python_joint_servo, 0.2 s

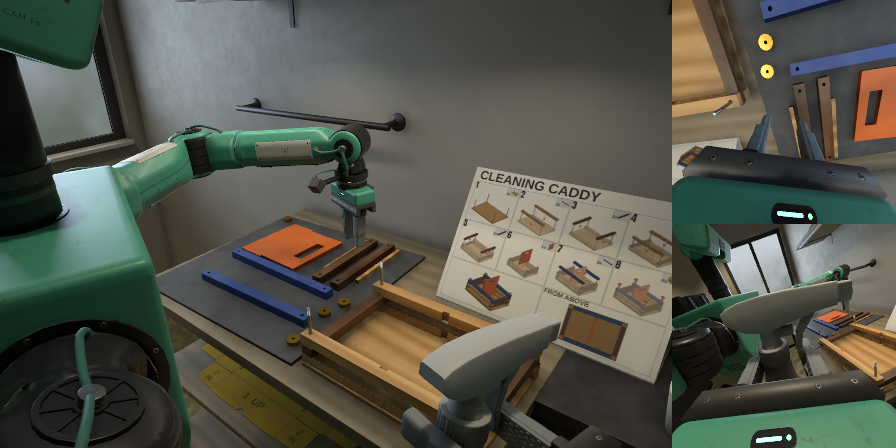R joints 74 106 -78 127 2 76 -86, 310 -321 313, -12 99 -1, 98 12 -17, 51. L joints 88 53 -83 102 -90 95 48, 587 288 141, 0 -1 -100, 1 100 -1, 39. Torso joints 562. Base. Camera 126 -512 585, 42 81 -41, 87 -48 -5
right.servo_j([1.285, 1.856, -1.359, 2.215, 0.042, 1.324, -1.505])
right.gripper.move(0.051)
left.servo_j([1.541, 0.922, -1.457, 1.779, -1.562, 1.650, 0.843])
left.gripper.move(0.039)
torso.move(0.562)
base.move(0.000, 0.000, 0.000)

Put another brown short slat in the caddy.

right.servo_j([1.277, 1.856, -1.360, 2.215, 0.040, 1.324, -1.510])
right.gripper.move(0.046)
left.servo_j([1.521, 0.968, -1.444, 1.696, -1.581, 1.648, 0.887])
torso.move(0.564)
